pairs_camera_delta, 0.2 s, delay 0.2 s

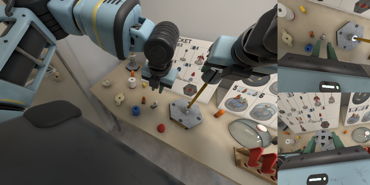R 235 -67 281, 27 6 96, 91 31 -28, 51. L 80 -15 400, 13 47 87, 87 37 -32, 22. Base. Camera 443, 0 -66 -75

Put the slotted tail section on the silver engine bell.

R: position x=+1 y=+7 z=+8 rotation rx=+0.0 ry=-0.1 rz=-0.1 grip=-5 | L: position x=+0 y=+0 z=+0 | base forward=+0 left=+0 turn_left=+0.0
